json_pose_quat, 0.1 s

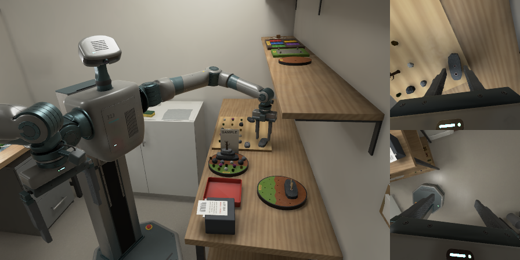R 433 -443 322, 0 0 -100, 0 -100 0, 128. L 533 641 53, 0 0 -100, 100 9 0, 55. Base. Camera 975 -660 780, -52 73 -44, 83 55 -6
{"right": {"position": [0.433, -0.443, 0.322], "rotation": [0.000, -1.000, 0.000, 0.001], "gripper": 0.128}, "left": {"position": [0.533, 0.641, 0.053], "rotation": [0.001, -0.676, -0.737, -0.001], "gripper": 0.055}, "base": [0.000, 0.000, 0.000]}

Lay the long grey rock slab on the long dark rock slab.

{"right": {"rotation": [0.001, -1.000, 0.000, 0.000]}, "left": {"position": [0.533, 0.641, 0.040]}}
